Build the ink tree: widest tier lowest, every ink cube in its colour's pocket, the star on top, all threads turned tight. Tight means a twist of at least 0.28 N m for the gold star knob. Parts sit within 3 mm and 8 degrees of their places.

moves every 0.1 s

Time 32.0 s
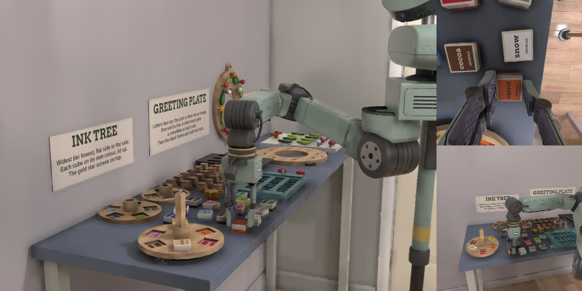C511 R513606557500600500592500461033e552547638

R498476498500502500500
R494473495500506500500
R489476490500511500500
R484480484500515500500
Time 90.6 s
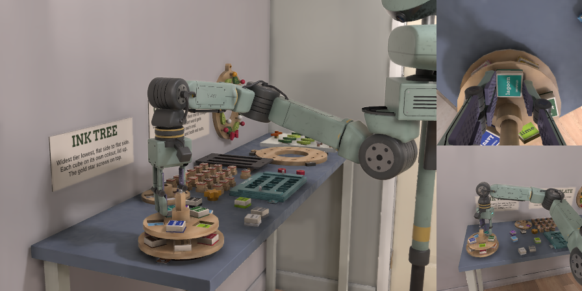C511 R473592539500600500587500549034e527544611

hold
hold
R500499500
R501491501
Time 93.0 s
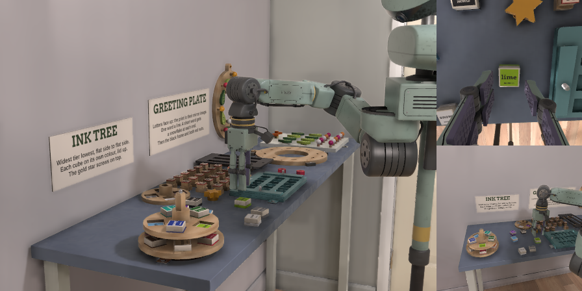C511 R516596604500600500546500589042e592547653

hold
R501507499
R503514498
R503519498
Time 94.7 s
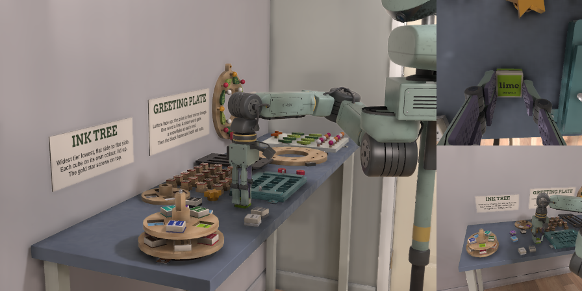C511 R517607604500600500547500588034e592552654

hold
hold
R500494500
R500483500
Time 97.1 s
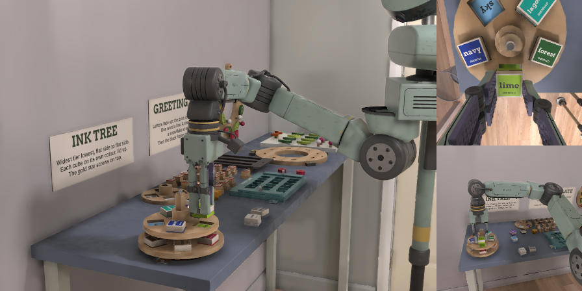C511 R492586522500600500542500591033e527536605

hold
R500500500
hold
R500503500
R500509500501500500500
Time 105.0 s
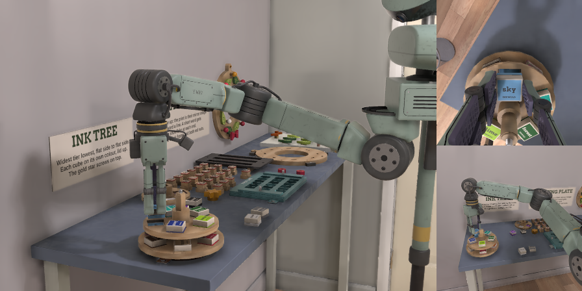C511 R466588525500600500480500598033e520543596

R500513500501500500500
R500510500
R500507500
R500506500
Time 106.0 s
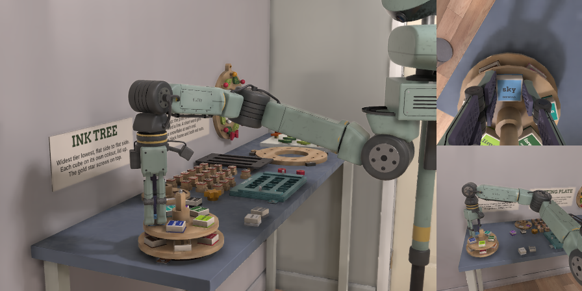C511 R465592525500600501480500598034e519545596

hold
hold
R500499500
R500491501
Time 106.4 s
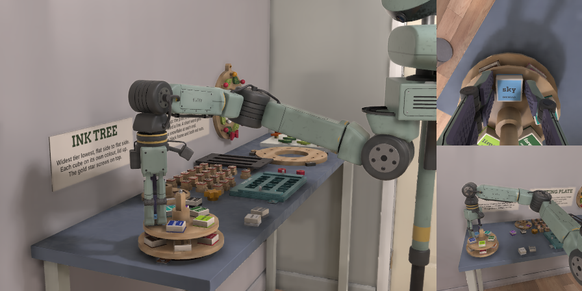C511 R465592525500600501480500598042e519545596

R500483505500501500500
R499484520500505500500
R498492537500509500500
R498497549500513500500
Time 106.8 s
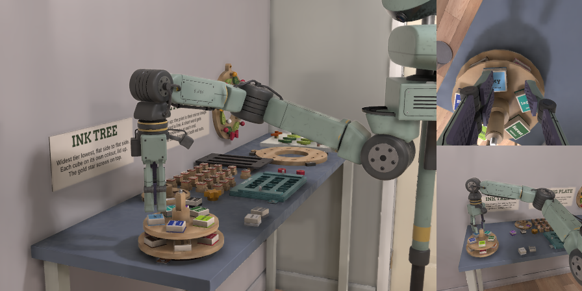C511 R465587533500600501486499599042e522543601

R498498553500515500500
R498499555500516500500
R498500554500517500500
R498501553500517500500
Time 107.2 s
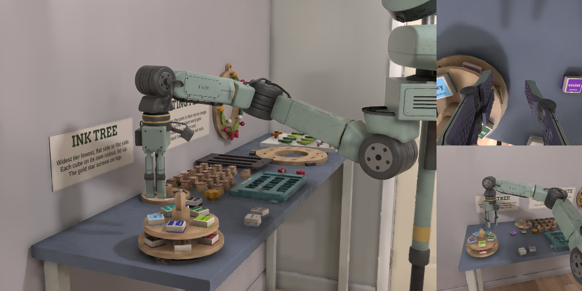C511 R464586556500600500509500600042e530543615

R498501554500516500500
R498502555500516499500e520498523
R497502554500516499500
R497502555501516500500
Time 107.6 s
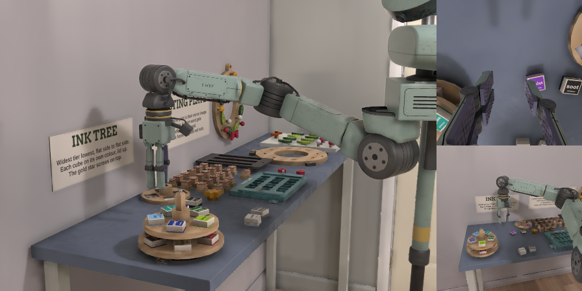C511 R463587579500600499533500594042e539543626

R498502553501516500500
R498503553500516500500
R498504554500516500500
R498505553501516500500
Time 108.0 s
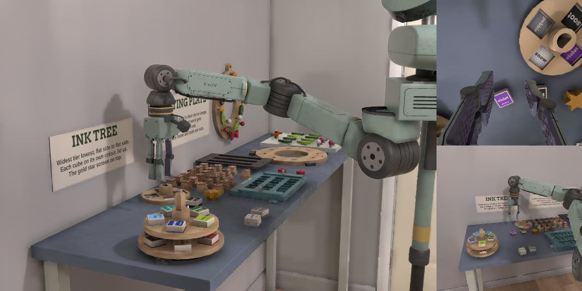C511 R463588601500600499553500585042e546544633

R498506553501516500500
R498507548500514500500
R498507540500510500500
R499508526501506500500
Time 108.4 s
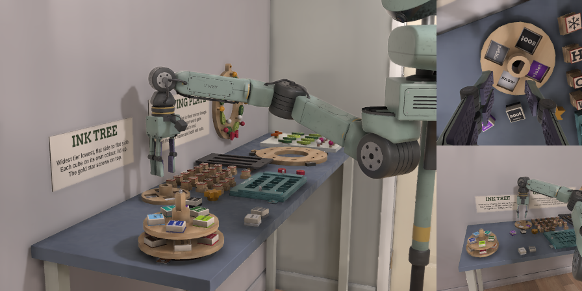C511 R462591621500600499569500572042e549546636

R499509513
R500507504
hold
hold
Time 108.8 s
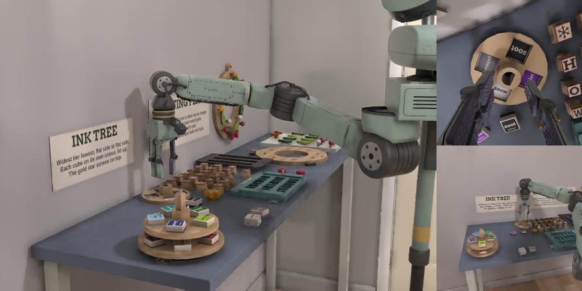C511 R462594625500600500571500571042e550547637

hold
R500507499500500500504
R501515500
R501521500
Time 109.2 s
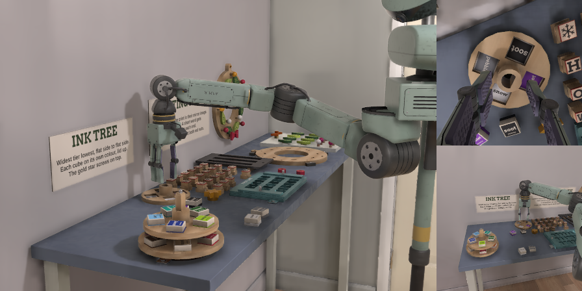C511 R462598624500600500571500571046e550548638

R500521500
R500518500
R500512500
R500505500
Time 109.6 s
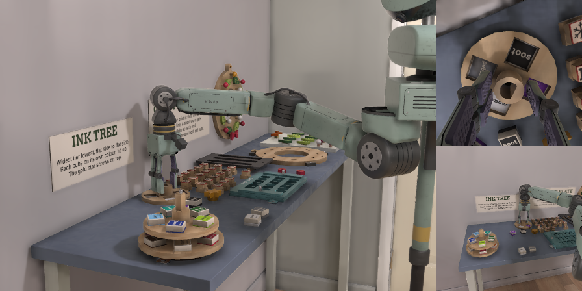C511 R462604624500600500571500571046e551552639

hold
R500500500
hold
R500500500500500500472
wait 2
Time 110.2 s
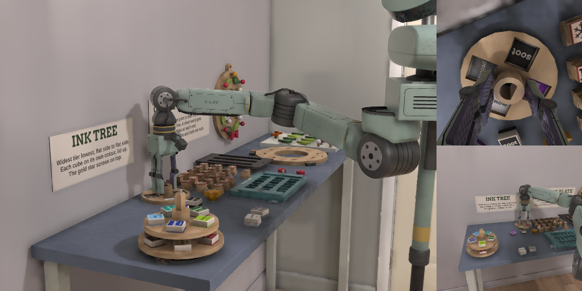C511 R462604624500600500571500571040e551552639

hold
hold
hold
hold
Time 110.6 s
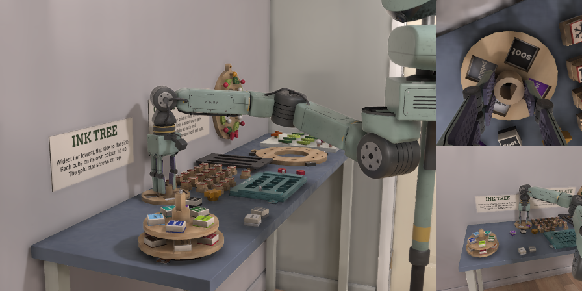C511 R462604624500600500570500571037e551552639

hold
R500498500
R500489500
R501477498500501500500
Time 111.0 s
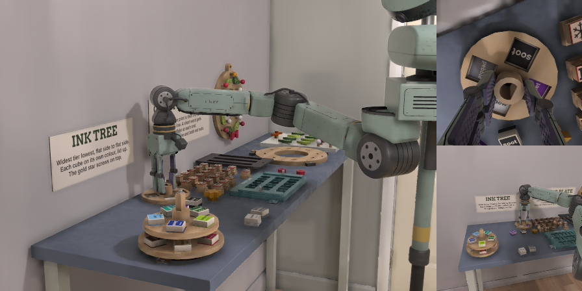C511 R462603624501600500571500571036e551551639

R506470486500504501500
R511468473500507501500
R513470461500510500500
R513471453500513499500
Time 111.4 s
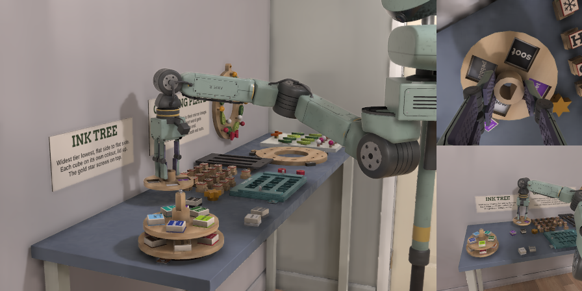C511 R466590614499600500577500564036e552544638

R511475448500513499500
R510476446499514500500
R510478446499514500500
R510478445499514500500
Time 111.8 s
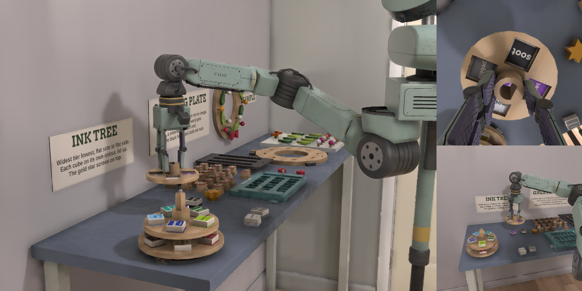C511 R470580593499600500588500547036e550536633

R509479445500513499500
R508481446500513499500
R508482446499513500500e483492479
R508482444499514501500e481494477
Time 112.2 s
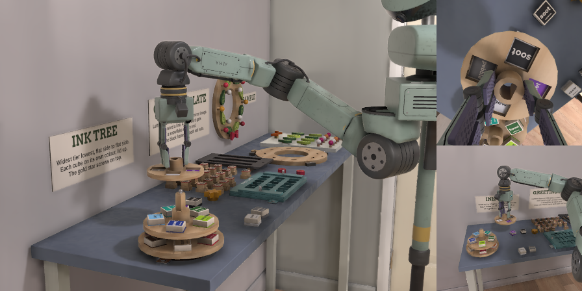C511 R474572570500600500596500530036e544530624

R508484444500514500500
R508485445500513500500e480493471
R508487444500513500500e479498470
R508490445499513500500e481497469
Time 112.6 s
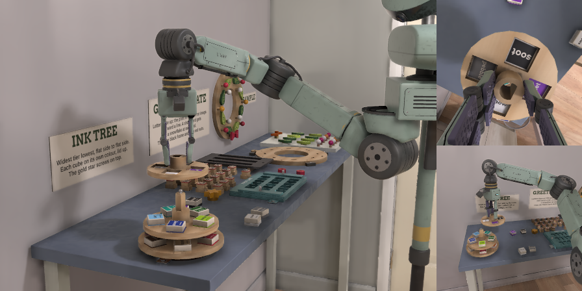C511 R477566546500600501599500510036e535528611

R507496450499512500500
R506502458500509500500e485502475
R503509475500505500500e486513487
R501512490e490515497
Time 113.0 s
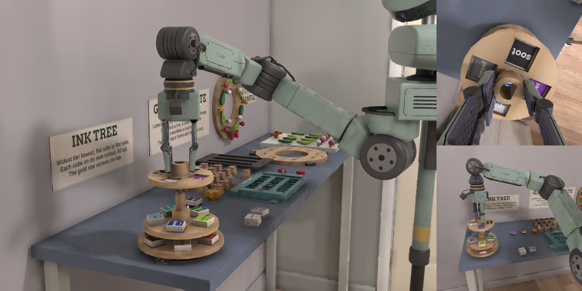C511 R480567529500600501600500497036e528528601

R500509499
hold
hold
hold
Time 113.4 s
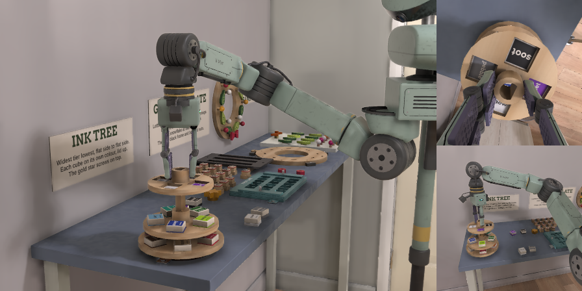C511 R480569528500600500600500497036e527531601

R500504500
R500508500
R500509500
R499508501
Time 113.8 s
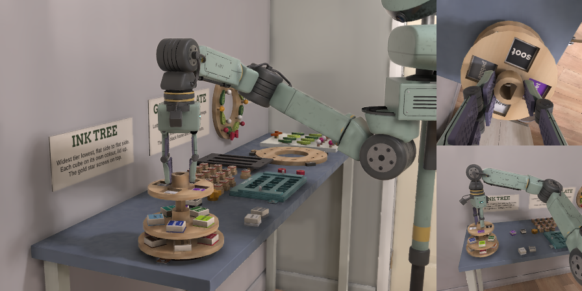C511 R479572528500600500600500497036e527532602

R500511500
R500513500
R500517500
R500518500
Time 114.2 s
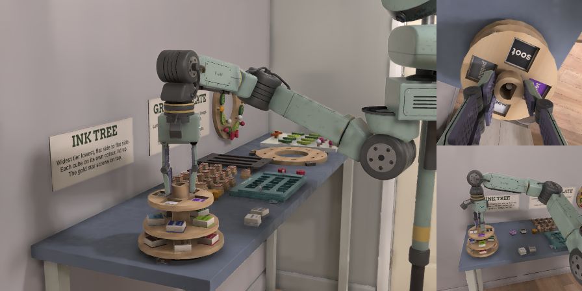C511 R479578528500600500600500497036e526534603

R500515500499500500500
R500510501
hold
R500501500
hold
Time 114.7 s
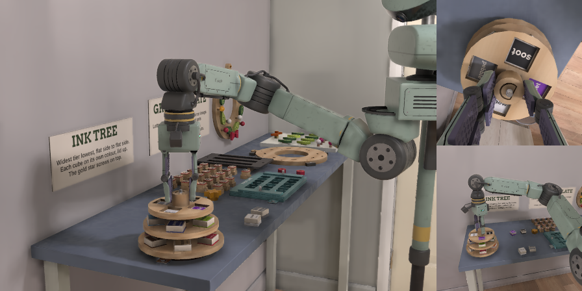C511 R479582528500600500600500497036e526537605

hold
R500501500500500500510
R500501500500500500509
hold
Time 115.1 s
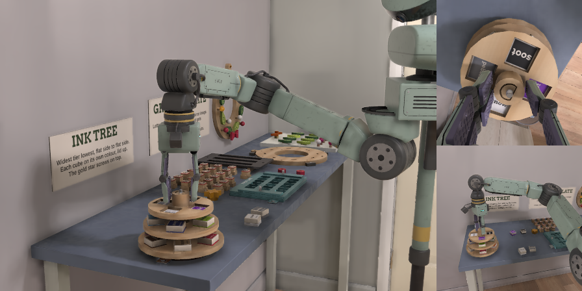C511 R479582528500600500600500497046e526537604

hold
R500494500
R500483500
R504476503
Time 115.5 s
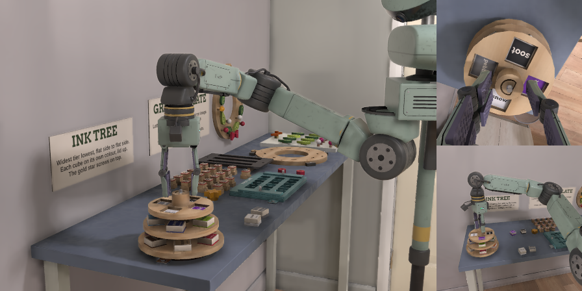C511 R480578528500600499600500497046e526535604

R511476511500502500500
R521485521500504500500
R532496531500506500500
R538506537500507499500
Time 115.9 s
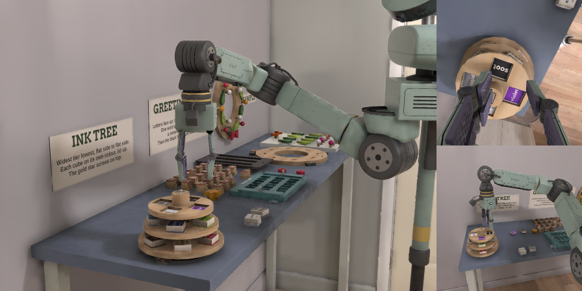C511 R490573538499600499600500490046e533532612

R540512539500508499500
R539516538500508499500
R538519537501508499500
R537522537501508499500
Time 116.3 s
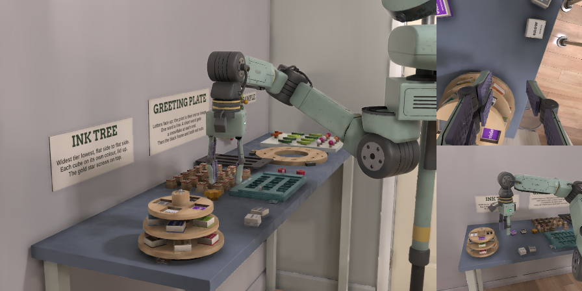C511 R506580554500600500598500479045e548534630

R537525537500508499500
R533527532500507499500
R527529526500506499500
R519527518500504499500
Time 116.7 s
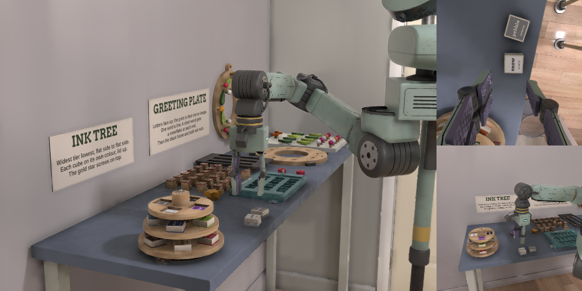C511 R519591567500600500595500470046e563541643

R510522510
R503513503
R501506501
hold
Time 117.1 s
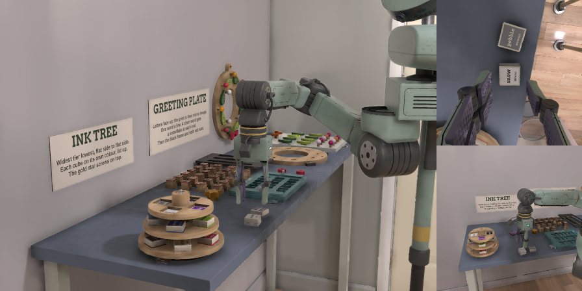C511 R521596568500600500595500469046e567544646

R500500500
hold
R500504500500500500496
R500511500
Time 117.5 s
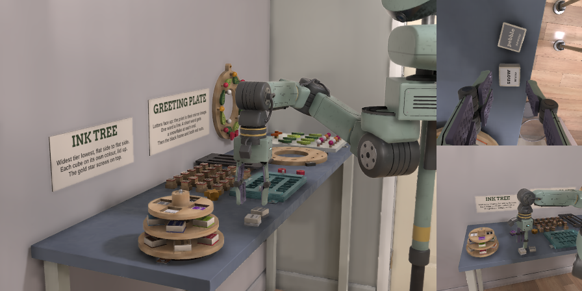C511 R520597568500600500595500469042e566544646

R501517500
R501521499
R500519500
R500515500
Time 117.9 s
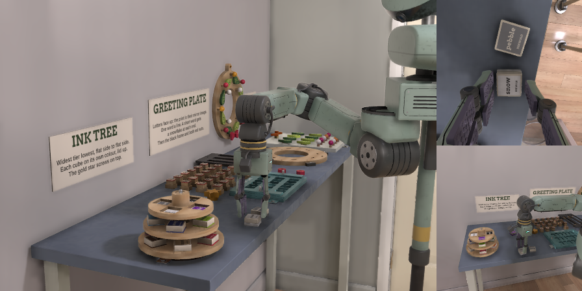C511 R521605568500600500595499469042e566548646

R500508500
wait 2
R500500500
hold
R500500500500501500477
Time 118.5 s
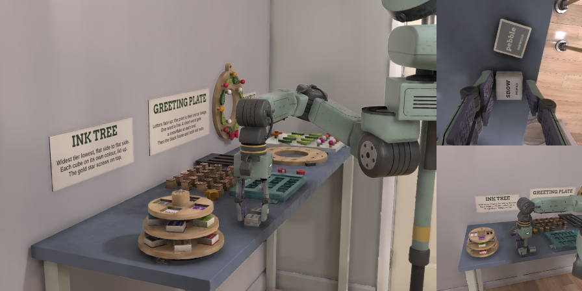C511 R521607568500600500595500469042e566549647

hold
hold
hold
hold
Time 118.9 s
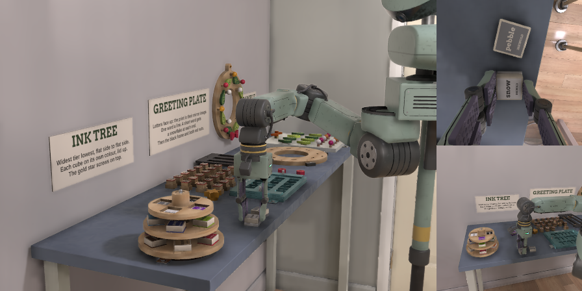C511 R521607568500600500595500468034e566549646

hold
hold
hold
R500494500
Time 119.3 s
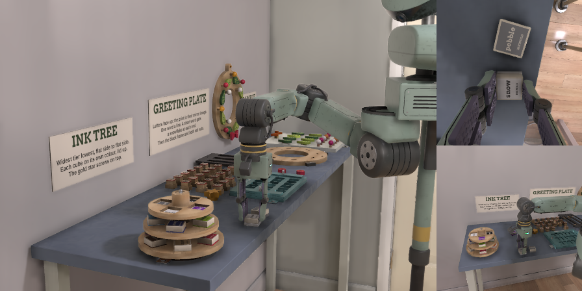C511 R521607568500600500595500468034e566549646

R500484500
R499473499
R497467496
R490465489501500500500
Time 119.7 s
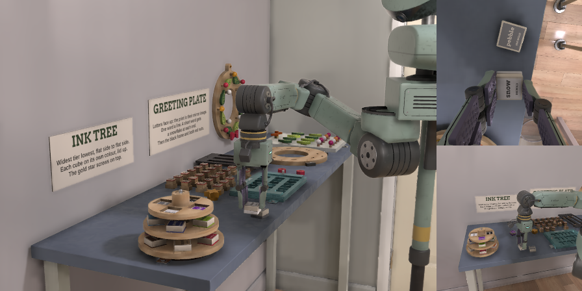C511 R520597567500600500595500468033e566544645

R481464480501501500500
R474465471500502500500
R471470468500503500500
R469473466
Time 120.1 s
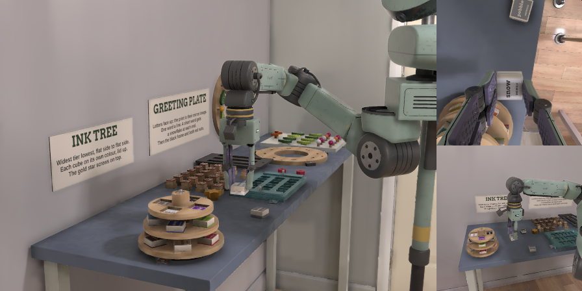C511 R510583557500600500594500466033e554534635

R468475465500502501500
R466476464499502501500e465493464
R467479464499502501500e463502463
R465482463500503501500e465500459
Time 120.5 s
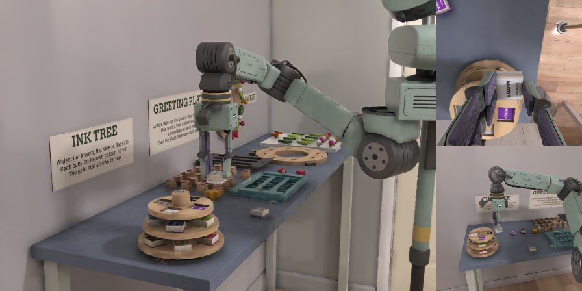C511 R497572542501600500593499463033e539531620

R465484462500503501500
R465489462500502501500
R463495461500502501500
R468507466500502501500
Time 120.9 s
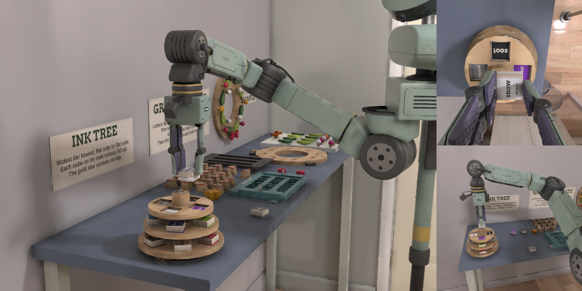C511 R484568528501600500592499460033e528529600

R476518474
R485524485499501501500
R493522494
R498514499
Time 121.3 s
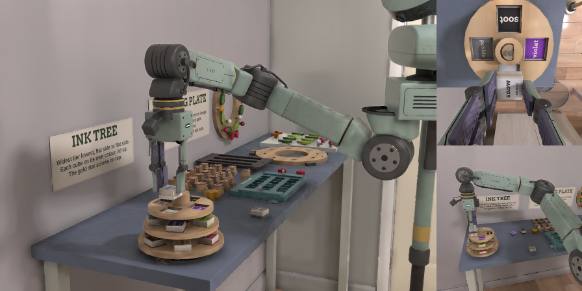C511 R475575518500600500591500458033e523533593

R500506501500500501500
hold
hold
hold
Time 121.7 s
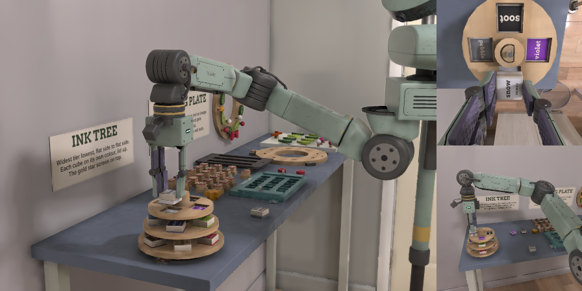C511 R475577519499600500591500458033e523533594

R501506501498500500500
R501511502496500501500
R500512502
R500510500498500500500
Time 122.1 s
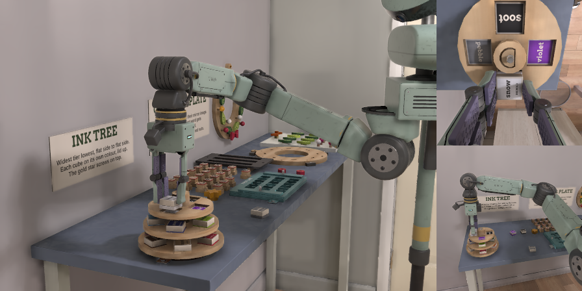C511 R475581519499600496591500458033e523536597

R500509499
R500507500
R500504500
hold
